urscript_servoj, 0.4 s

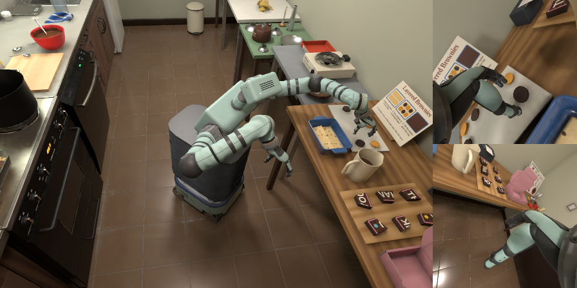R joints 157 96 -86 117 -116 112 -163, 499 -255 1041, 0 0 -100, 100 0 0, 81, tips 13 -10 103, 18 89 104, 3 90 105. L joints 122 64 -70 74 104 -112 99, 727 268 948, -1 0 -100, -88 -48 1, 59, tips 13 -4 104, 18 -75 105, 4 -75 105. Torso joints 53. Base. Camera 636 -908 1858, -36 55 -75, 81 59 4
servoj([2.7457, 1.6754, -1.5054, 2.0384, -2.0233, 1.9531, -2.8368]) # right
rq_move(0) # right
set_thumb([0.013, -0.010, 0.103]) # right
set_index([0.018, 0.089, 0.104]) # right
set_middle([0.003, 0.090, 0.105]) # right
servoj([2.1337, 1.1187, -1.2141, 1.2892, 1.8228, -1.9546, 1.7333]) # left
rq_move(69) # left
set_thumb([0.013, -0.004, 0.104]) # left
set_index([0.018, -0.075, 0.105]) # left
set_middle([0.004, -0.075, 0.105]) # left
set_torso([0.053])
set_base([0.000, 0.000, 0.0000])

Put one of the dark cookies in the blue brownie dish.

servoj([2.0549, 1.1149, -1.2010, 1.2851, 1.7333, -1.8476, 1.6659]) # left
rq_move(68) # left
